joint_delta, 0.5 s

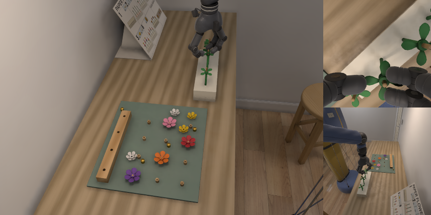R joints 93 53 -115 112 -68 -7 -89, 660 -344 167, 0 0 -100, -56 -83 0, 23, tips 0 -25 159, 15 20 160, -15 20 160. Torso joints 899. Base. Camera 427 575 817, 31 -63 -71, -92 -38 -6

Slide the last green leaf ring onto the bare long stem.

R492498499496507494497485t500503499i500497499m500497499
